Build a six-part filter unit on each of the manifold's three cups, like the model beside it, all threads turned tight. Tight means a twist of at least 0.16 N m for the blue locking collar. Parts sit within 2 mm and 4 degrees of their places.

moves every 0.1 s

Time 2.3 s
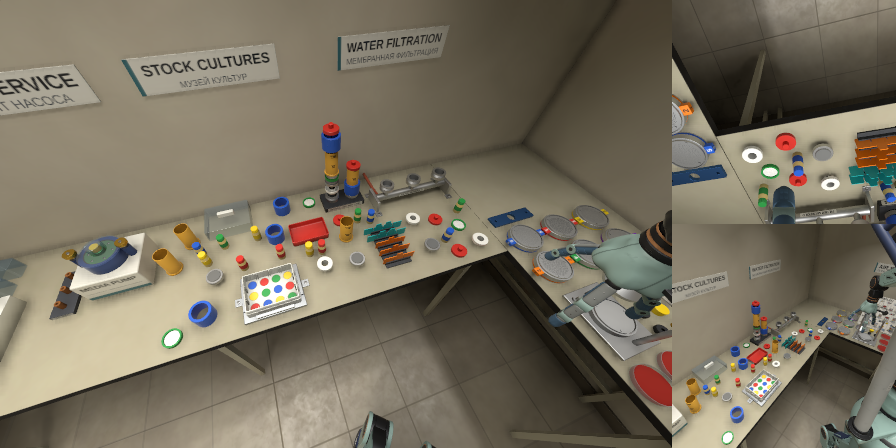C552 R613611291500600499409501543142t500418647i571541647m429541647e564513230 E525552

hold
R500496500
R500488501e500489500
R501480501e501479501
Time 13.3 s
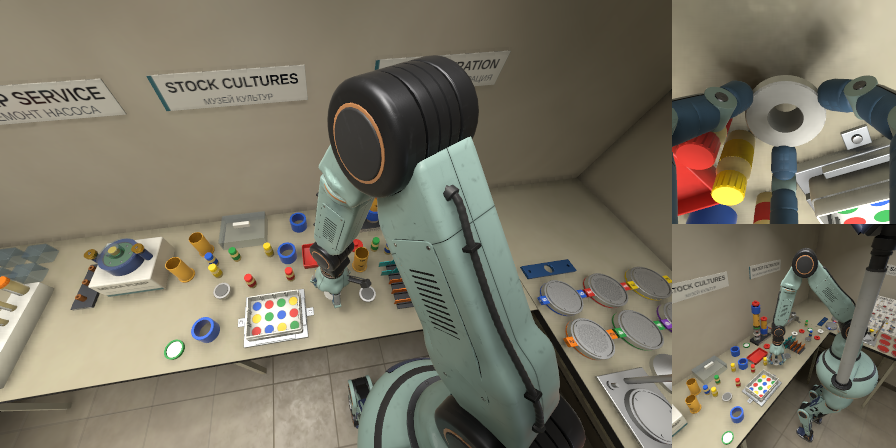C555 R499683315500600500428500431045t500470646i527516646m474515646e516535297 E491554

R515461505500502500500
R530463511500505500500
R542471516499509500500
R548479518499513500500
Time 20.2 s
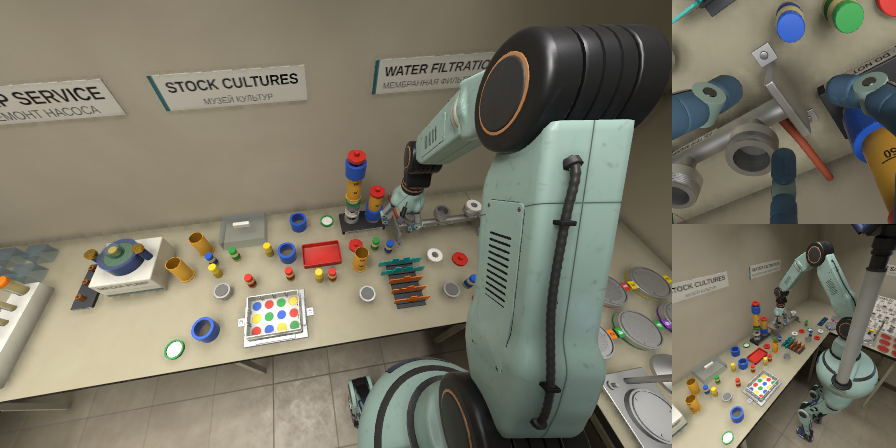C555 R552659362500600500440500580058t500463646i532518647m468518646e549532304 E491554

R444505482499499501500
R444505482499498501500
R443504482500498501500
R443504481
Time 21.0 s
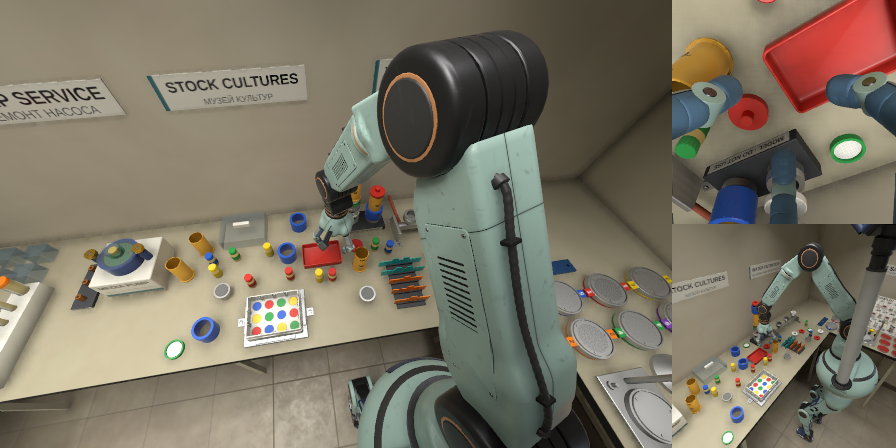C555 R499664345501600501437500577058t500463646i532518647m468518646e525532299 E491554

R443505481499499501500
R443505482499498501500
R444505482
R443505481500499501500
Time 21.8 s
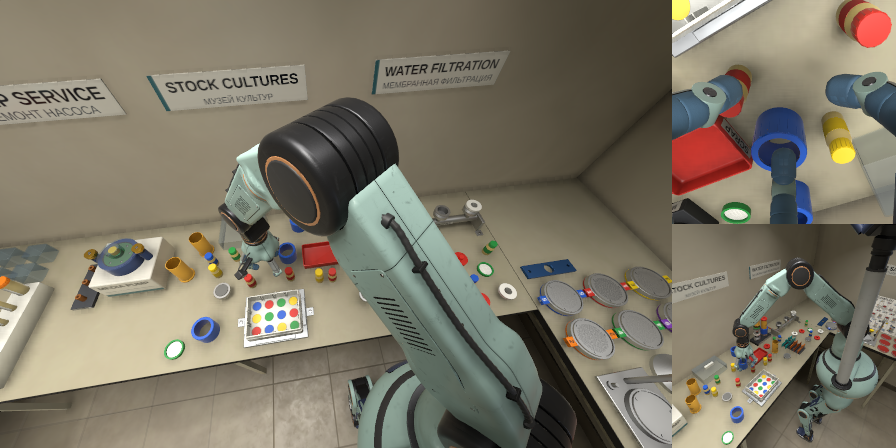C555 R449669329500600500434500575058t500463646i532518647m468518646e497544292 E491554

R444511482
R445513482500499501500
R450514483
R457515486500499501500
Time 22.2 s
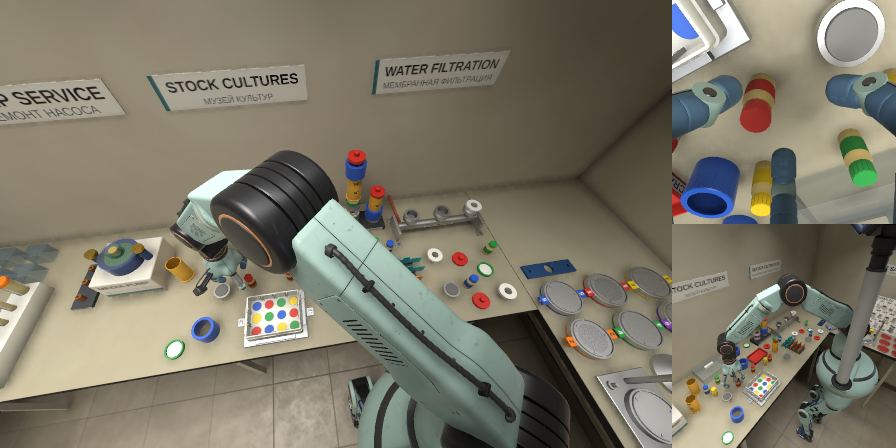C555 R428673323500600500433500575058t500463646i532518647m468518646e484557288 E491554

R465516489
R475516492
R486513495
R494509498
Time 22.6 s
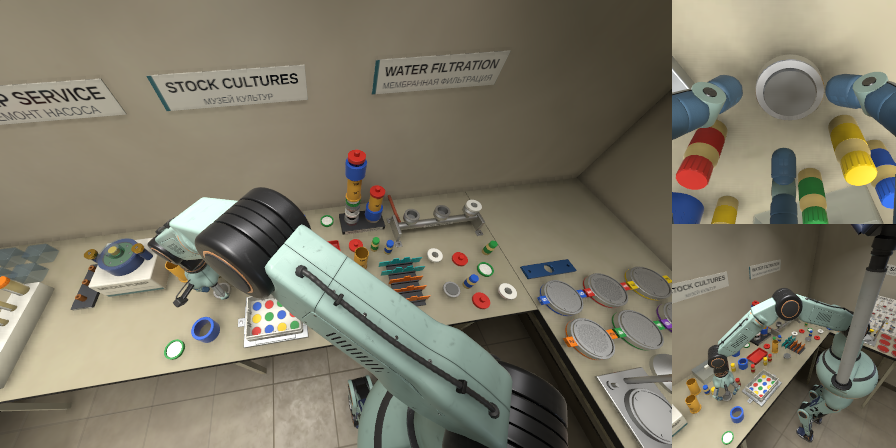C555 R415680318500600500433500574058t500463646i532518647m468518646e477567286 E491554

R498505500
hold
hold
hold
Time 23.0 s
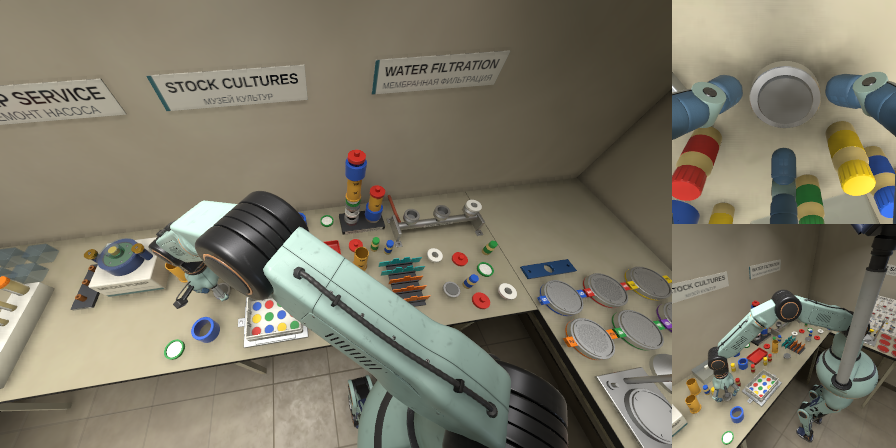C555 R414682318499600500433499574058t500463646i532518647m468518646e477568286 E491554

R500505500
R500511501
R500512501
R500509501t500506500i495497500m505497500
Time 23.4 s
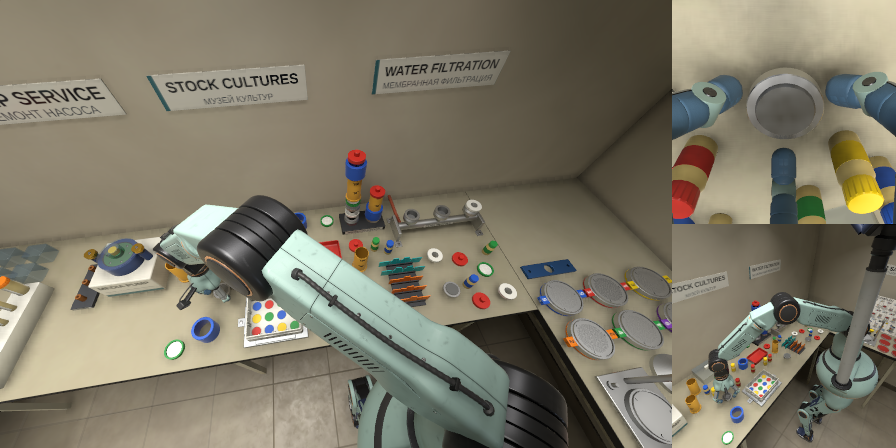C555 R414686318500600500433500574058t500463646i532518647m468518646e476571286 E491554

R500507500t500501500i498499500m502499500
R500505500t500505499i493496498m507496498
Rt500505500i499500500m504498500
Rt500504500
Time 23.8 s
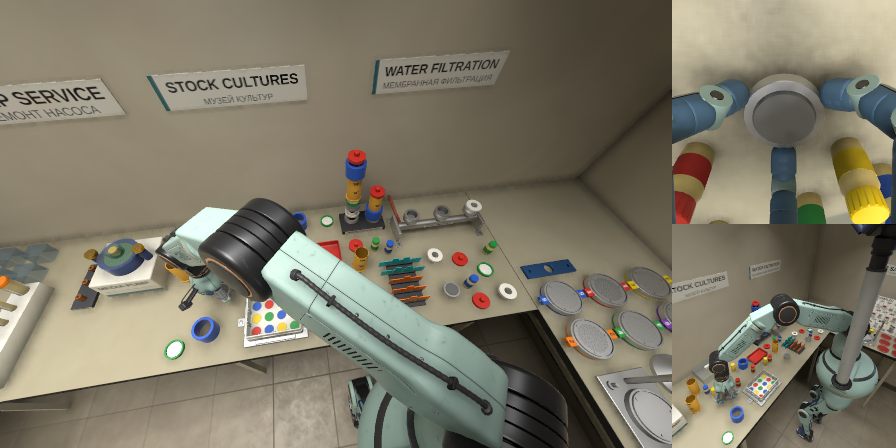C555 R414687318500600500433499574048t500468646i529517646m473516646e476572287 E491554

Rt500499500i499500500m500500501
Rt500502499i493496498m505497498
Rt500506498i489494497m509495497
Rt500508497i489494496m510494496
R500499500
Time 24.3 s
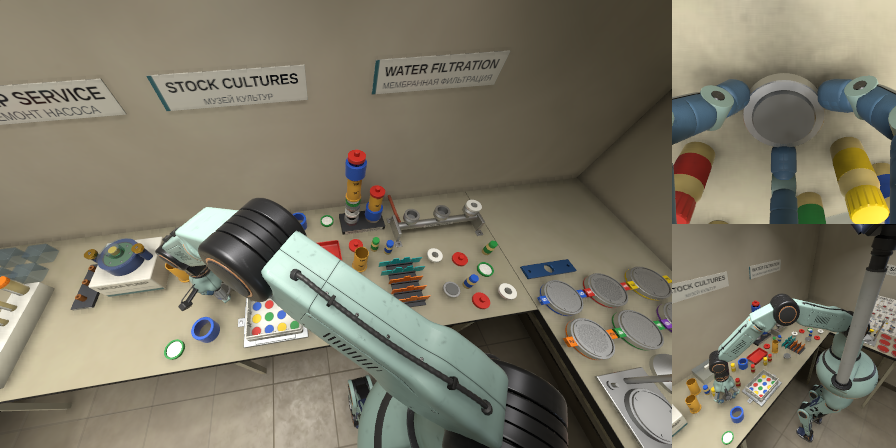C555 R414687318499600500433499574047t500468646i527516646m474515646e476572287 E491554

R500492500t500507498
R501483500i491494497
R505473501
R512466504499500499500
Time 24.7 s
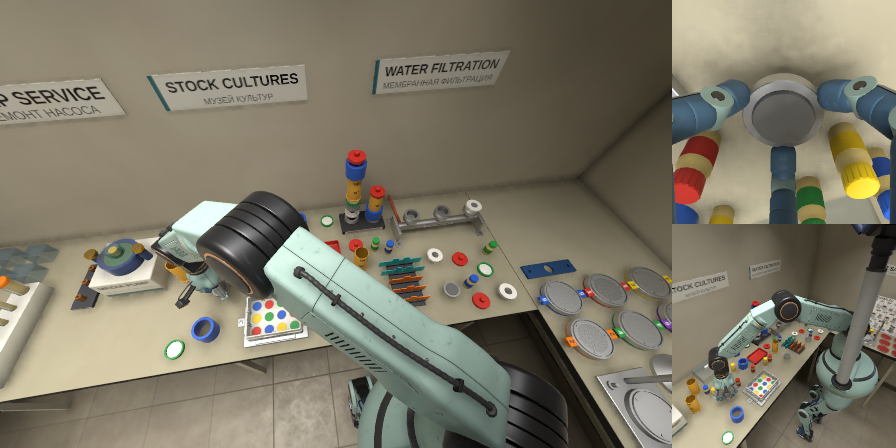C555 R415681319499600500433499574046t500468646i527515646m474515646e477567286 E491554

R524462508
R535464512
R542468514500501500500
R545474515
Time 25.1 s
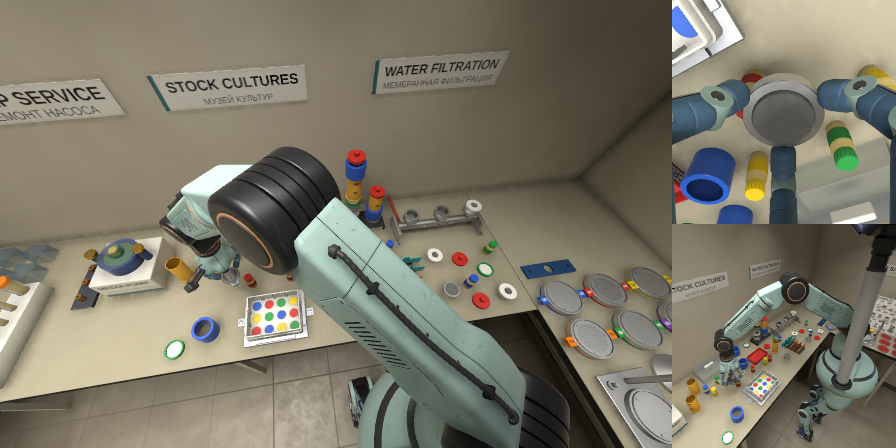C555 R428666323499600500433500575046t500468646i527515646m474515646e488551287 E491554

R547478516500501499500
R549481517
R550484517500501499500
R551486517
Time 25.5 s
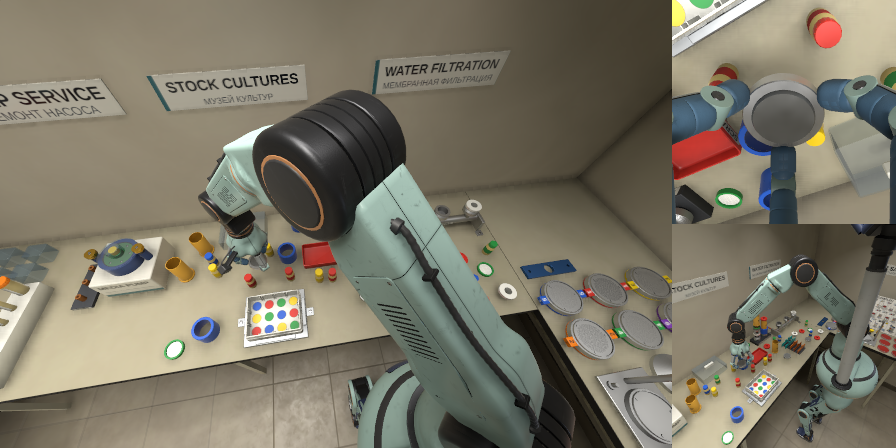C555 R449658330500600500434500575046t500468646i527515646m474515646e502539289 E491554

R551489516500501499500
R552490517
R551491517500501499500
R552492517500502500500
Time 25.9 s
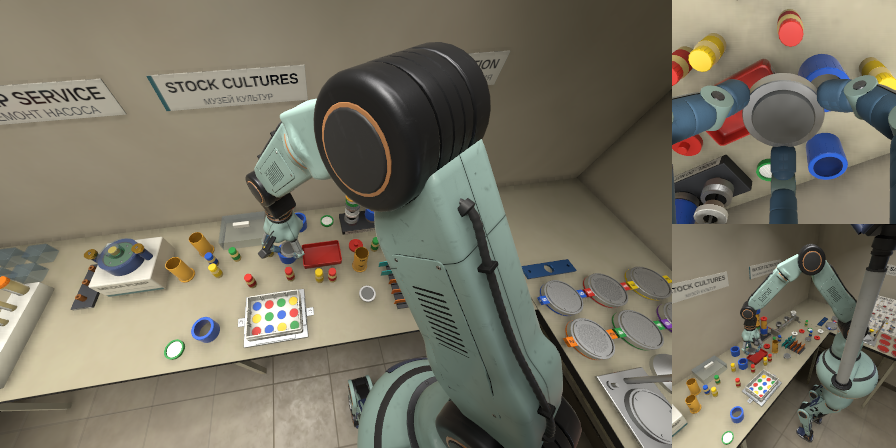C555 R472653337500600500435500576046t500468646i527515646m474515646e514531290 E491554

R551493517
R551494517500501499500
R552494517500501499500
R552495517500501499500
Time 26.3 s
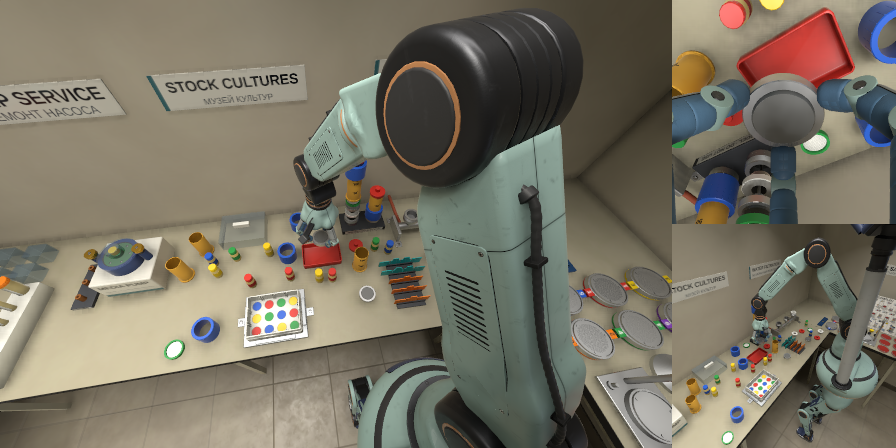C555 R494651344499600500437500577046t500468646i527515646m474515646e526527292 E491554

R552495518500502499500
R552496517
R552496517501501499500
R552496517501501499500
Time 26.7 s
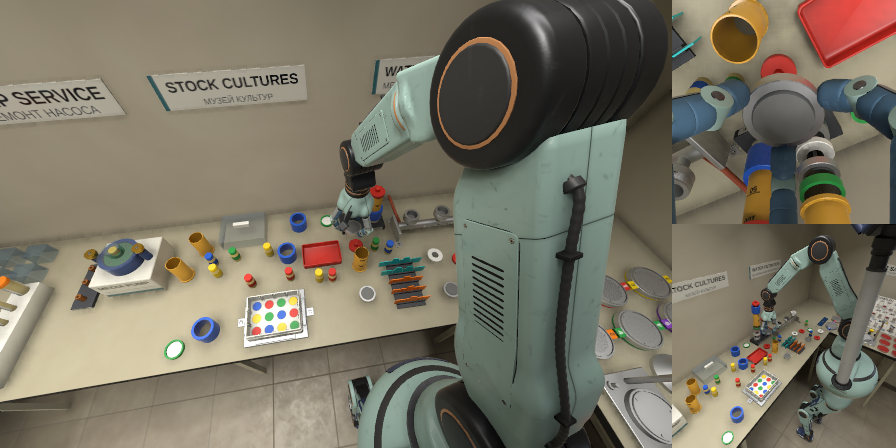C555 R517649351499600500438500579046t500468646i527515646m474515646e536525293 E491554

R551497517500502499500
R551497517
R552498518
R552498517500501499500
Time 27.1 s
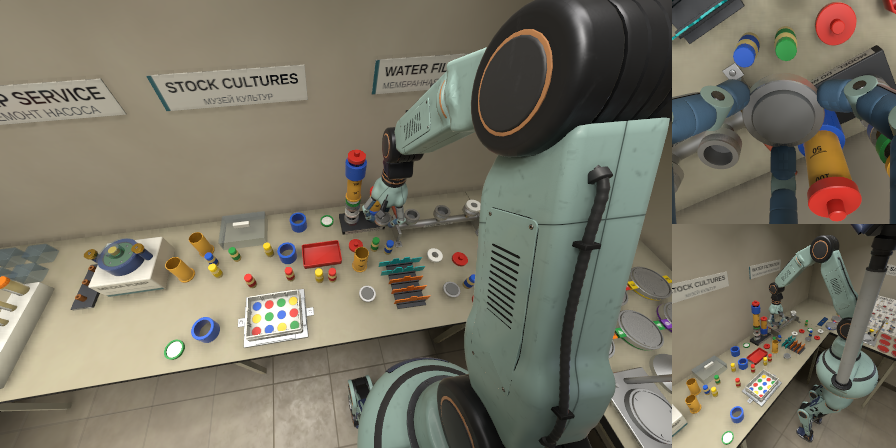C555 R539648358500600499440500580046t500468646i527515646m474515646e546526296 E491554

R553498517
R552498517501502500500
R552498517
R551498517500501499500
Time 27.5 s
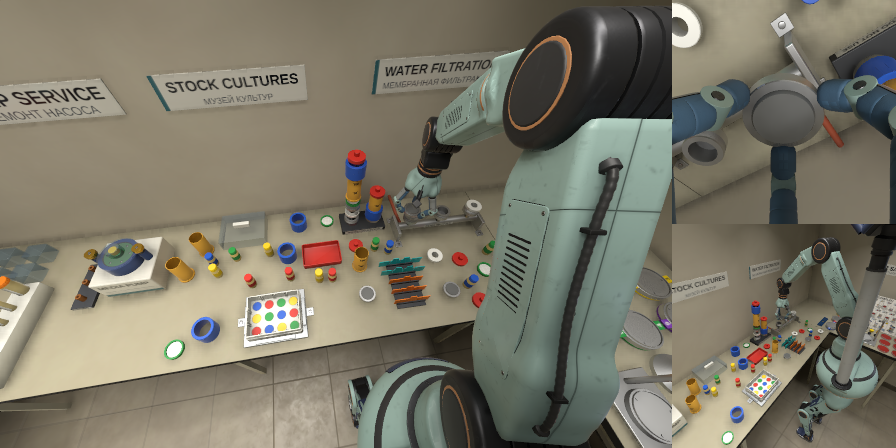C555 R562647366499600500441499581046t500468646i527515646m474515646e556528300 E491554

R551499517
R552499517500501499500
R552499517
R551500517
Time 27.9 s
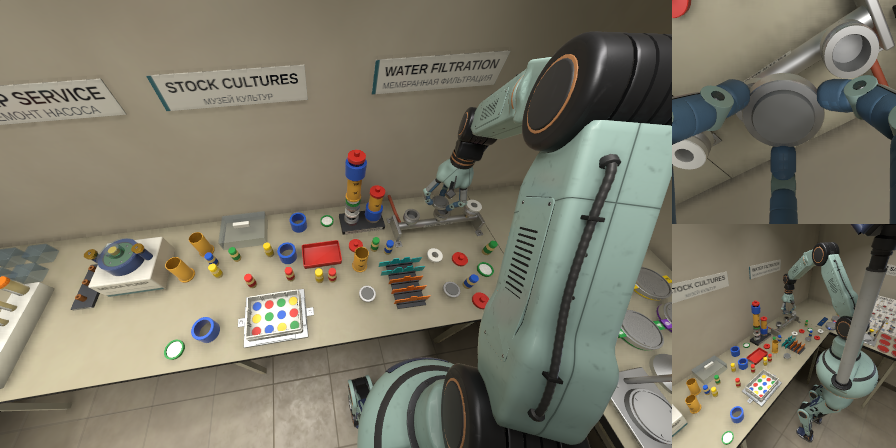C555 R582647372499600499442500582046t500468646i527515646m474515646e566534305 E491554

R552500517501501499500
R552501516
R549502515
R544503515
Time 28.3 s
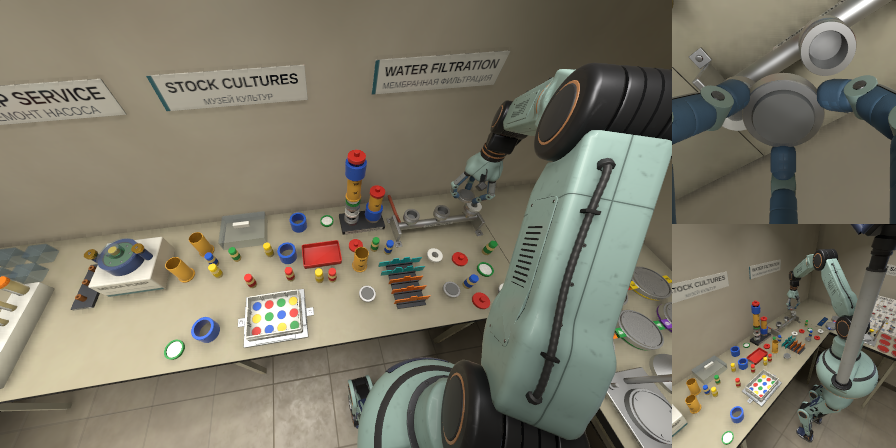C555 R607647380500600500443500582046t500468646i527515646m474515646e577543310 E491554

R537504513
R529505509
R519505506
R509504503500501500500
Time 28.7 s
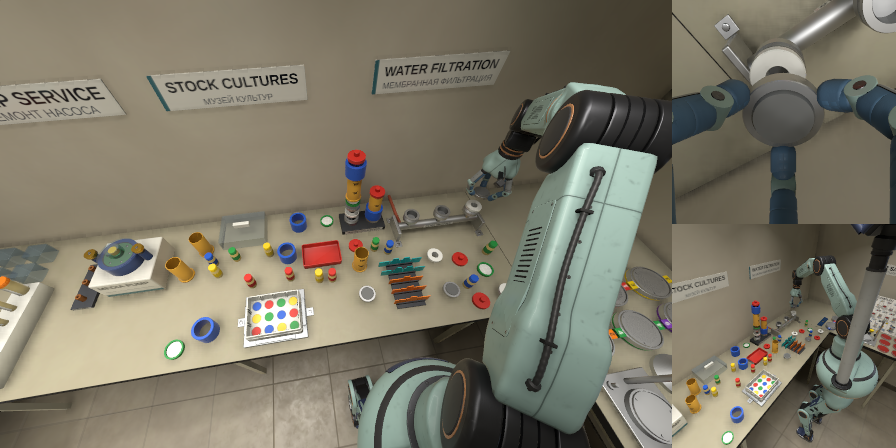C555 R619649384500600500443500582046t500468646i527515646m474515646e584551314 E491554

R503502501
hold
hold
hold
R500505500
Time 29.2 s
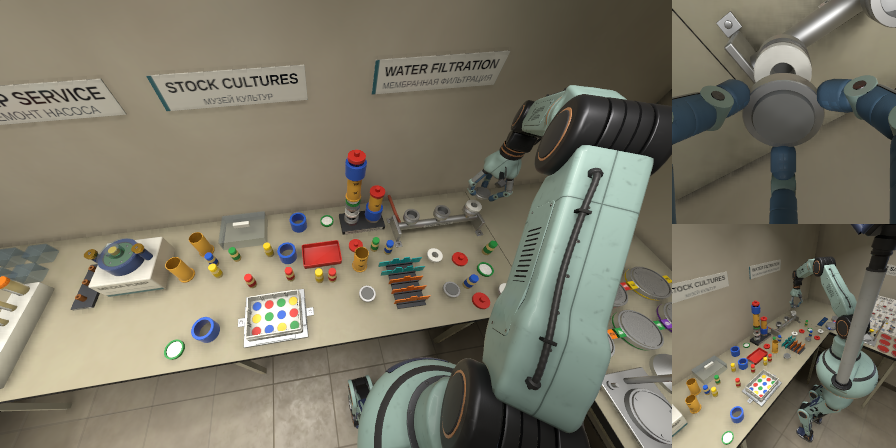C555 R621650384500600500444500583046t500468646i527515646m474515646e584552314 E491554

R500512500
R500518499501500501500
R500519499
R501517499
